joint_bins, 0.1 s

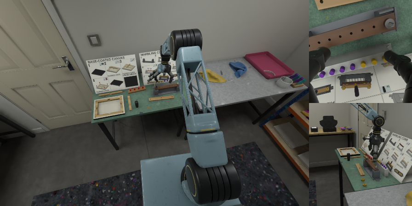R joints 0 61 -2 69 5 54 -80, 880 -5 120, -7 4 -100, 24 97 3, 95, tips 0 -66 176, 30 125 157, 0 53 178, -30 124 157. Torso joints 606. Camera 14 193 953, 60 -8 -80, -14 -99 0

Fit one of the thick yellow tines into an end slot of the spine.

130 130 134 124 122 131 107 131 128 130 128 128 128 128 128 125 128 128 128 128 128
